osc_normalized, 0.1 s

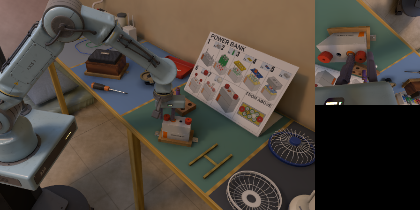R 564 201 103, 0 0 -100, -98 -18 0, 31. Base. Camera 706 -486 725, -18 76 -63, 97 23 0

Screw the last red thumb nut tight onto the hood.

[0.011, -0.016, 0.002, 0.004, 0.001, 0.328, 0.13, 0.000, 0.000, 0.000]
